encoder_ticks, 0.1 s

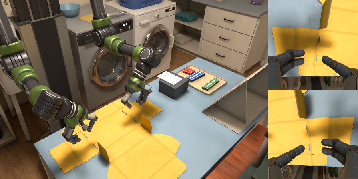R joints 2 8 90 47 -97 93, 512 -140 65, 0 11 -99, 2 -99 -11, 39, tips 0 -29 129, 12 27 130, -12 27 131. L joints 0 6 92 46 -95 96, 508 131 65, 1 -10 -99, 2 -99 10, 40, tips 0 29 130, 12 -28 131, -12 -28 131. Torso joints 697. Base. Camera 1108 -376 737, -62 52 -59, 65 76 -1
2069,2135,3070,2580,946,3108,39,0,-29,129,12,27,130,-12,27,131,2053,2119,3091,2572,973,3139,40,0,29,130,12,-28,131,-12,-28,131,697,0,0,2048

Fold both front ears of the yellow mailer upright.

2091,2041,3149,2567,938,3082,40,0,-29,130,12,28,130,-12,28,131,2072,2025,3167,2561,968,3114,40,0,29,130,12,-28,131,-12,-28,131,697,0,0,2048
